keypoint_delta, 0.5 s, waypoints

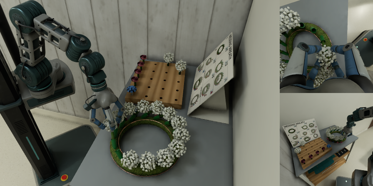R -136 689 629, 17 96 -23, -36 28 89, 47, tips 0 -33 157, 32 0 157, 0 33 158, -31 0 157. Base. Camera 796, -1 65 76, 100 2 0

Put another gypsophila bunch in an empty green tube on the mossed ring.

R501508492497504513507497488t500515494i476500490m499475489r521500491 B500500500
